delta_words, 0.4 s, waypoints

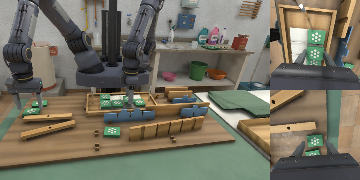R -412 399 604, 0 100 0, -98 0 -20, 70. L 0 380 697, 0 100 0, 22 0 -98, 59. Base. Camera 452, 3 43 90, 100 -7 0

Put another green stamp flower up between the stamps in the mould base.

R down 14 away 1 L left 1 down 15 near 1 close 10 B500500500
